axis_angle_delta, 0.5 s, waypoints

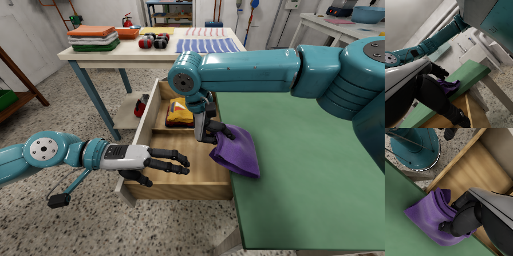R 486 -99 888, 0 -85 -53, 1 53 -85, 5, tips 15 31 125, 21 51 126, 2 50 126. L 372 64 892, 0 -61 -79, -3 79 -61, 96, tips 15 13 123, 21 -105 124, 4 -106 125. Base. Head 0 46. Camera 214 0 1217, 70 0 -72, 0 -100 0

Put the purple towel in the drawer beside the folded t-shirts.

right position: 2.8 2.5 4.9; rotation: 1.00 -0.01 0.01 22.8; gripper: 0.0; thumb: 0.3 3.3 -1.3; index: -0.2 -2.3 -1.1; middle: 0.3 -1.1 -0.6
left position: 0.0 0.0 0.0; thumb: 0.0 -0.1 0.1; index: 0.0 0.0 0.0; middle: 0.0 0.0 0.1
base: 0.0 0.0 0.0
head: -0.1 -0.1
